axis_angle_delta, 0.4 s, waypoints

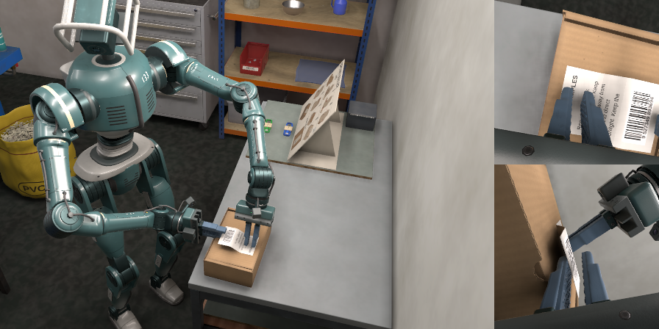R 530 -11 95, 89 46 0, 0 -1 100, 14. L 614 26 88, 17 -34 -92, -90 -43 0, 12. Base. Camera 1221 -716 1174, -50 59 -63, 74 67 3

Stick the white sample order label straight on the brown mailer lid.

right position: -1.5 -0.8 0.1; rotation: 0.86 0.47 0.21 0.2
left position: 0.0 0.0 -0.7; rotation: 0.17 0.97 -0.19 0.5; gripper: 1.2
base: 0.0 0.0 0.0
